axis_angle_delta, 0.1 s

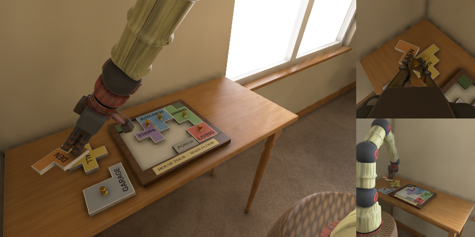R 713 147 115, 54 35 -77, 55 -83 0, 15. Camera 216 297 526, 50 -62 -61, -79 -62 -2

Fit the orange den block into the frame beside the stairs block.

position: -0.3 -1.8 0.1; rotation: -0.01 0.00 -1.00 13.0; gripper: 0.0
